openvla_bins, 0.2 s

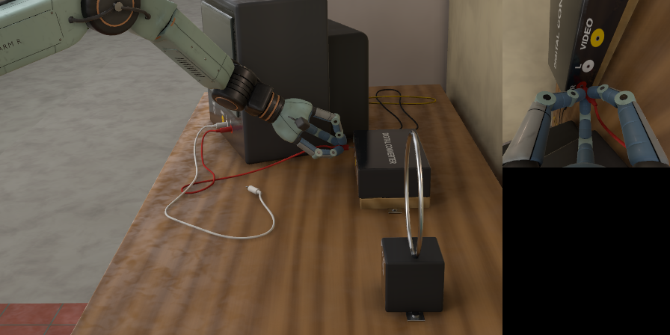R 183 -49 1540, 86 44 23, -50 67 55, 6, tips 0 -10 143, 11 4 144, -11 4 144. Base. Camera 569, -6 -93 -35

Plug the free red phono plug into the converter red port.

128 128 128 125 129 128 0 128 128 128 128 128 128 128 128 128 128 128 128
